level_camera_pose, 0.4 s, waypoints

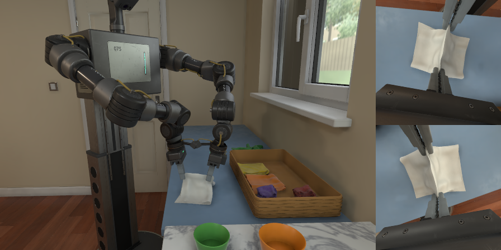R -31 423 894, 18 98 -3, -16 0 -99, 4. L 78 424 876, -26 97 4, 17 0 99, 4. Base. Camera 1299, 0 22 98, 100 2 0
R492606473518598497484500401004 L520606469474597504517500599004 B500500500

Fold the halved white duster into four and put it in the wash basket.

R491590471518598499495500400006 L518590470474596501505500600000
